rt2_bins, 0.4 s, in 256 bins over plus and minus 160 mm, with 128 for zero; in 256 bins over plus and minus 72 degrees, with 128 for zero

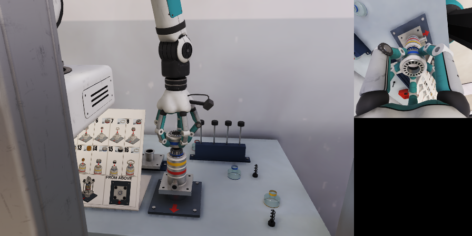R 378 -204 203, 0 0 -100, -21 98 0, 50, tips 0 -32 145, 32 -11 146, 20 27 146, -19 28 146, -31 -10 146. Base. Camera -326 -287 520, 94 11 -34, 11 -99 -1

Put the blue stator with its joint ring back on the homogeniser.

0 128 127 104 128 128 128 198 128 128 128 128 128 128 128 128 128 128 128 128 128 128 128 128 128 128
